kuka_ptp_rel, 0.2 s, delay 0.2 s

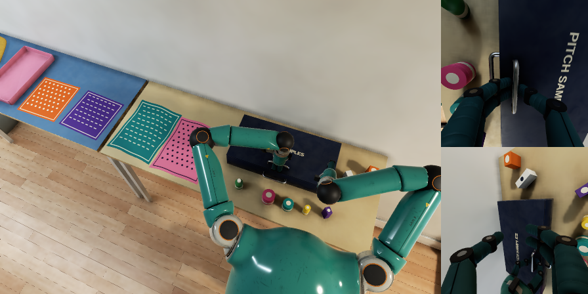R joints 142 55 -75 139 -96 102 121, 410 -71 238, 67 -8 -74, -73 9 -68, 36, tips 0 -27 145, 12 26 146, -12 26 146. L joints 126 63 -86 116 -81 80 72, 467 107 109, 10 -1 -99, 99 -12 10, 8, tips 0 13 146, 12 -13 147, -12 -13 147. Torso joints 381. Base. Camera -173 132 1329, 47 17 -87, 27 -96 -4

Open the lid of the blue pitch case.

R: GRIP(35.2)
L: GRIP(0.0)
L: SET_thumb({thumb_x 0.0, thumb_y 0.2, thumb_z -0.9})
L: SET_index({index_x 0.0, index_y 0.3, index_z -0.9})
L: SET_middle({middle_x 0.0, middle_y 0.3, middle_z -0.9})
